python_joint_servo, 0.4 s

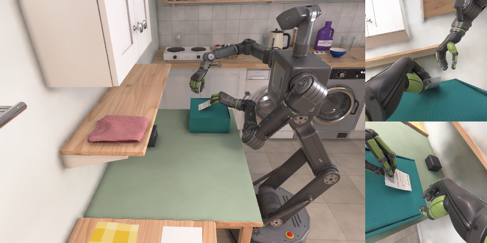R joints 90 74 -96 101 109 -49 -34, 477 -313 990, 3 3 -100, 63 78 4, 21, tips 15 29 124, 21 65 125, 4 65 125, -13 66 122, -28 67 109. L joints 35 -4 -93 96 -59 -79 106, 393 -212 973, 74 -49 -47, -59 -11 -80, 0, tips 15 -40 124, 21 -51 126, 5 -53 124, -12 -51 121, -28 -49 109. Torso joints 459. Base. Camera 498 1143 1625, 5 -86 -51, -100 -5 -3
right.servo_j([1.572, 1.294, -1.683, 1.755, 1.905, -0.849, -0.586])
right.gripper.move(0.021)
right.move_thumb(0.015, 0.029, 0.124)
right.move_index(0.021, 0.065, 0.125)
right.move_middle(0.004, 0.065, 0.125)
right.move_ring(-0.013, 0.066, 0.122)
right.move_little(-0.028, 0.067, 0.109)
left.servo_j([0.620, -0.069, -1.623, 1.678, -1.033, -1.380, 1.858])
left.gripper.move(0.000)
left.move_thumb(0.015, -0.040, 0.124)
left.move_index(0.021, -0.051, 0.126)
left.move_middle(0.005, -0.053, 0.124)
left.move_ring(-0.012, -0.051, 0.121)
left.move_little(-0.028, -0.049, 0.109)
torso.move(0.459)
base.move(0.000, 0.000, 0.000)

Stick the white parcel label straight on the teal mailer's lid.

right.servo_j([1.557, 1.294, -1.691, 1.781, 1.879, -0.820, -0.562])
right.move_ring(-0.013, 0.065, 0.122)
right.move_little(-0.027, 0.068, 0.109)
left.servo_j([0.584, -0.067, -1.631, 1.660, -1.057, -1.374, 1.873])
left.move_thumb(0.017, -0.049, 0.121)
left.move_index(0.020, -0.044, 0.123)
left.move_middle(0.004, -0.050, 0.122)
